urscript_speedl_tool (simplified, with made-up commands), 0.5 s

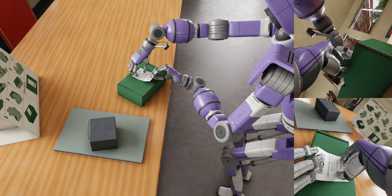R -17 899 1021, 1 100 1, -84 1 -55, 34, tips 15 22 124, 21 71 125, 4 71 125, -13 72 122. L 50 892 985, -95 29 -10, 30 83 -47, 0, tips 16 -40 124, 21 -53 125, 4 -50 125, -12 -47 122. Base. Camera 1737, 1 73 68, 100 -2 0

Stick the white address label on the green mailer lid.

right: speedl(in_tool([0.000, 0.000, 0.000, 0.00, 0.00, 0.00]), a=5)
right: rq_move(159)
right: set_thumb([0.000, 0.000, 0.000])
right: set_index([0.000, 0.002, 0.001])
right: set_middle([-0.002, 0.002, 0.002])
right: set_ring([0.000, 0.000, 0.000])
left: speedl(in_tool([-0.001, -0.001, 0.001, 0.00, 0.00, 0.00]), a=5)
left: rq_move(219)
left: set_thumb([-0.001, 0.023, 0.000])
left: set_index([0.000, -0.017, 0.001])
left: set_middle([0.001, -0.023, 0.002])
left: set_ring([0.000, -0.025, 0.000])
set_base([0.000, 0.000, 0.000])
